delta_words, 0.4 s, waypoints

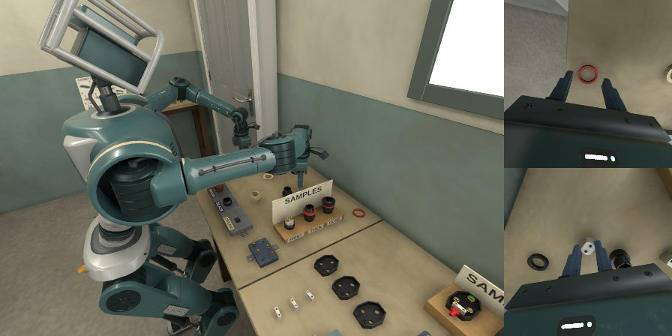R 149 567 787, 1 100 0, -17 0 -98, 25. L -80 565 1012, 0 100 0, 38 0 -92, 54. Base. Camera 598, -4 53 85, 100 8 0

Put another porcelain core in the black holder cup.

R left 9 up 29 near 4 tipaway 0 close 6 L right 0 tipaway 0 B500500500
